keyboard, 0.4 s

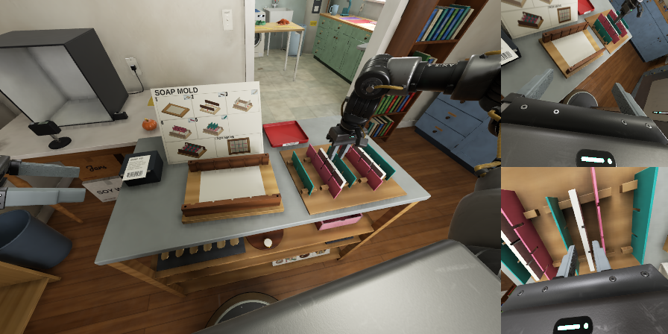R 319 458 475, 0 100 0, -98 0 -20, 30. L -314 249 191, 65 63 43, 71 -29 -64, 110. Base. Camera 560, 0 74 67, 100 0 0

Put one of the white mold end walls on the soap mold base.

R> f8
